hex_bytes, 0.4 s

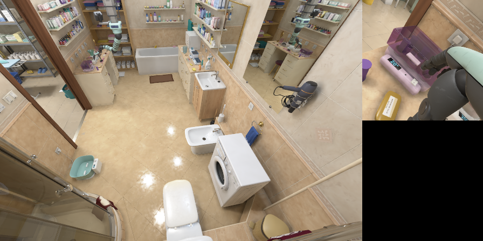R -1634 1194 2797, -13 99 -8, -89 -15 -43, 96, tips 15 -12 123, 26 105 124, 5 106 125, -16 106 122, -40 102 103. Base. Camera 1356, 1 72 69, 100 -2 0

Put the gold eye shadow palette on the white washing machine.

7F87BB9D1800800800000800800800800800800800800800800800800800800800800800800
